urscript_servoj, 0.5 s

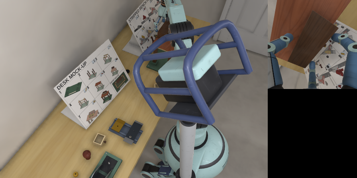R joints 57 38 50 5 89 -57, 328 -507 235, -6 -1 -100, 100 0 -6, 99, tips 0 -57 147, 50 29 147, -50 29 147. Torso joints 226. Base. Camera -52 607 1167, 28 -52 -80, -88 -47 1
servoj([0.9967, 0.6554, 0.8708, 0.0901, 1.5491, -0.9938])
rq_move(78)
set_thumb([0.000, -0.057, 0.147])
set_index([0.050, 0.029, 0.147])
set_middle([-0.050, 0.029, 0.147])
set_torso([0.226])
set_base([0.000, 0.000, 0.0000])

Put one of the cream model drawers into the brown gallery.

servoj([0.9970, 0.6637, 0.7823, 0.0943, 1.6238, -0.9779])
rq_move(96)
set_thumb([0.000, -0.051, 0.147])
set_index([0.046, 0.027, 0.147])
set_middle([-0.046, 0.027, 0.147])
